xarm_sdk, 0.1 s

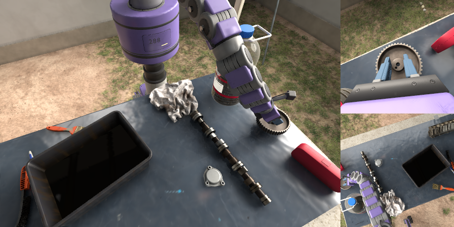R 727 298 67, 16 65 -75, 97 -24 0, 35. Base. Camera 979 -230 693, -56 19 -80, 37 93 -4
arm.set_servo_cartesian([727.0, 297.6, 67.0, 179.9, -41.7, 76.1])
arm.set_gripper_position(313)
base.move(0.0, 0.0, 0.0)

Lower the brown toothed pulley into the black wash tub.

arm.set_servo_cartesian([727.7, 297.2, 69.8, 179.8, -42.0, 76.2])
arm.set_gripper_position(0)
base.move(0.0, 0.1, 0.0)
